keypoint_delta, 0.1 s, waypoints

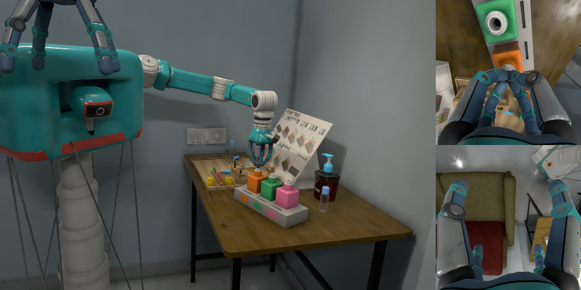R -193 6 410, 0 100 0, 54 0 84, 126, tips 0 -73 123, 72 0 123, 0 72 123, -72 0 123. L 154 327 1016, -1 100 1, -37 0 -93, 6, tips 0 8 123, 9 0 123, 0 -12 123, -10 0 123. Base. Camera 1222, 1 26 97, 100 -3 0

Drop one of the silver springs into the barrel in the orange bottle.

R500500500499500500499500500 L499505500505501505500501494t500495498i493500496m500506497r506500497 B500500500
